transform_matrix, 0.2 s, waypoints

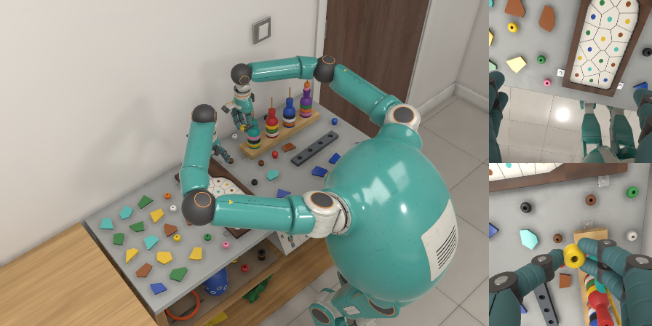R 575 -32 200, 0 1 -100, 97 -25 0, 12, tips 0 -13 145, 12 15 146, -12 16 146. L 476 240 252, 0 0 -100, 0 -100 0, 126, tips 0 75 145, 12 -74 147, -12 -74 147. Base. Camera -371 991 1434, 48 -51 -71, -76 -65 -4
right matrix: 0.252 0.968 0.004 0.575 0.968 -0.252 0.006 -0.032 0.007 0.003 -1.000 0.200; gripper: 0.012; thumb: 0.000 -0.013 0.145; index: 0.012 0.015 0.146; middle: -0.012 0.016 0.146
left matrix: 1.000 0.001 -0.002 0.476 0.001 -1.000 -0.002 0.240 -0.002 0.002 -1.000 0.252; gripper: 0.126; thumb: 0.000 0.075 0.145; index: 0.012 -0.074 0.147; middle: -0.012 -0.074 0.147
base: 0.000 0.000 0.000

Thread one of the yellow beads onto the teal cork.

right matrix: 0.347 0.938 -0.002 0.585 0.938 -0.347 0.005 -0.066 0.004 -0.003 -1.000 0.237; gripper: 0.000; thumb: 0.000 -0.003 0.140; index: 0.012 0.006 0.143; middle: -0.012 0.008 0.143
